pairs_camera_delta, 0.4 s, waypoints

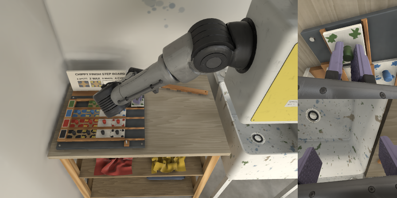R 561 9 963, -14 68 72, -95 10 -28, 94. L -62 3 1175, -1 68 74, -40 67 -62, 16. Base. Camera 1743, 0 -67 -74

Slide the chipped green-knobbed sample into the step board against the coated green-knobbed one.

R: position x=+0 y=+0 z=+0 | L: position x=-41 y=+10 z=+8 grip=-16 | base forward=+0 left=+0 turn_left=+0.0
